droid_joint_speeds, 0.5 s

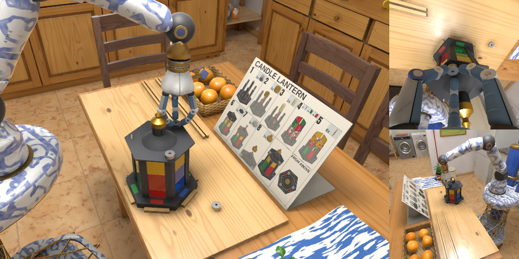R joints 17 30 -28 90 8 66 87, 422 -308 213, -12 -4 -99, -67 -73 11, 24, tips 0 -21 145, 18 8 145, -17 10 146. Torso joints 500. Base. Camera -147 -806 763, 63 48 -61, 62 -78 3

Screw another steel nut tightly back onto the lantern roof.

[0.32, -0.03, 0.43, -0.05, -0.18, 0.05, -1.83, 0.80, 0.000, -0.004, 0.003, 0.003, 0.005, 0.003, -0.004, 0.002, 0.002, 0.000, 0.000, 0.000, 0.000]
